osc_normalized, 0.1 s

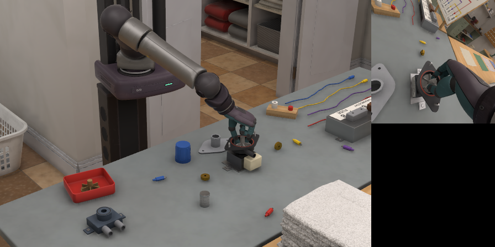R 603 127 81, 0 1 -100, 33 94 1, 4, tips 15 34 124, 16 61 125, 7 45 62, -10 42 56, -22 42 51. Base. Camera 2046 -820 1014, -79 41 -45, 46 89 0

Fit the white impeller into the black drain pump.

[-0.001, 0.000, 0.003, 0.000, 0.000, 0.000, 1.00, -0.005, -0.039, 0.013, -0.006, 0.041, 0.017, 0.000, 0.000, 0.000, 0.000, 0.000, 0.000, 0.000, 0.000, 0.000, 0.000, 0.000, 0.000]
